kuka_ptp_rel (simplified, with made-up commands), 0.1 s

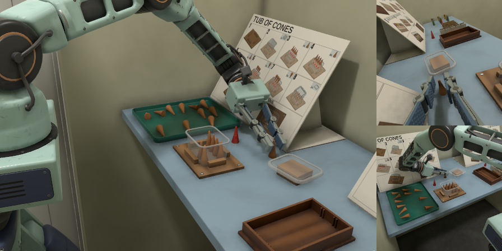R joints -37 75 -12 59 -42 85 -44, 584 80 41, 5 -89 -44, -100 -6 0, 22. Torso joints 346. Camera 128 -667 476, 28 86 -42, 95 -31 0

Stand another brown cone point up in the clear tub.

PTP_REL {A1 2.01, A2 -4.33, A3 1.68, A4 4.31, A5 1.37, A6 -4.63, A7 -0.69}
